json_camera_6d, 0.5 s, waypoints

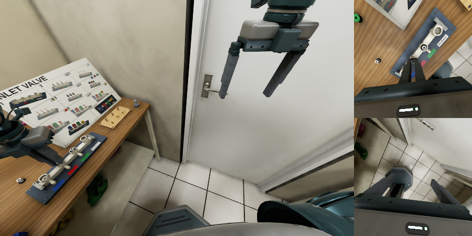R 204 -76 351, 0 69 72, 100 -4 4, 128. L -477 171 467, 0 70 72, 91 -30 29, 11. Base. Camera 515, 0 -70 -72
{"right": {"position": [0.204, -0.076, 0.351], "rotation": [-0.056, -0.718, 0.694, 0.998, -0.042, 0.037], "gripper": 0.128}, "left": {"position": [-0.477, 0.171, 0.467], "rotation": [-0.423, -0.648, 0.633, 0.906, -0.305, 0.294], "gripper": 0.011}, "base": [0.000, 0.000, 0.000]}

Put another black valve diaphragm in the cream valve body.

{"right": {"position": [0.204, -0.076, 0.352], "rotation": [-0.059, -0.715, 0.697, 0.998, -0.042, 0.042], "gripper": 0.128}, "left": {"position": [-0.476, 0.170, 0.465], "rotation": [-0.420, -0.653, 0.630, 0.907, -0.303, 0.291], "gripper": 0.026}, "base": [0.000, 0.000, -0.001]}
